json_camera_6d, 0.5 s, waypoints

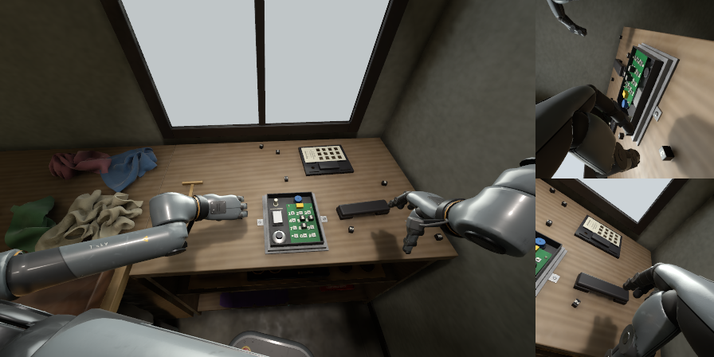R 322 110 501, 0 66 75, 20 -73 65, 96, tips 17 -13 122, 29 106 123, 6 107 125, -18 107 121. L -97 99 654, 13 9 99, -99 7 12, 11, tips 17 -27 124, 25 -65 126, 6 -44 74, -13 -40 66. Base. Head 11 48. Camera 642, 0 -66 -75
{"right": {"position": [0.322, 0.110, 0.501], "rotation": [-0.980, -0.148, 0.133, 0.199, -0.733, 0.651], "gripper": 0.096, "thumb": [0.017, -0.013, 0.122], "index": [0.029, 0.106, 0.123], "middle": [0.006, 0.107, 0.125], "ring": [-0.018, 0.107, 0.121]}, "left": {"position": [-0.097, 0.099, 0.654], "rotation": [0.060, 0.994, -0.095, -0.990, 0.072, 0.123], "gripper": 0.011, "thumb": [0.017, -0.027, 0.124], "index": [0.025, -0.065, 0.126], "middle": [0.006, -0.044, 0.074], "ring": [-0.013, -0.040, 0.066]}, "base": [0.000, 0.000, 0.000], "head": [0.200, 0.844]}

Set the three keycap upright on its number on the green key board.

{"right": {"position": [0.322, 0.110, 0.501], "rotation": [-0.980, -0.149, 0.132, 0.199, -0.732, 0.652], "gripper": 0.096, "thumb": [0.017, -0.013, 0.122], "index": [0.029, 0.106, 0.124], "middle": [0.006, 0.107, 0.125], "ring": [-0.018, 0.107, 0.121]}, "left": {"position": [-0.090, 0.079, 0.673], "rotation": [-0.219, 0.829, -0.515, -0.976, -0.194, 0.102], "gripper": 0.011, "thumb": [0.017, -0.026, 0.124], "index": [0.025, -0.065, 0.126], "middle": [0.006, -0.044, 0.074], "ring": [-0.013, -0.040, 0.066]}, "base": [0.000, 0.000, 0.000], "head": [0.200, 0.843]}
